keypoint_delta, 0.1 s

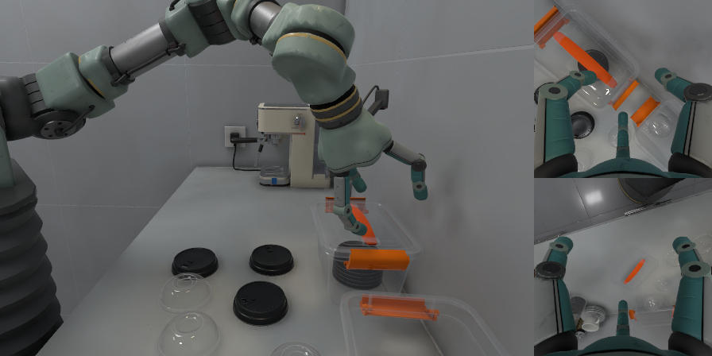R -272 122 191, 0 100 0, 73 0 69, 142, tips 0 -82 147, 71 41 147, -71 41 147. L 163 175 447, 48 85 24, 85 -38 -35, 90, tips 0 58 147, 43 -25 147, -45 -26 147. Camera 1275, 0 31 95, 100 -1 0

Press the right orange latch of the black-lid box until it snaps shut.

R500500500501500500501500500 L515505501481514526475504485t500495500i502498500m499500500
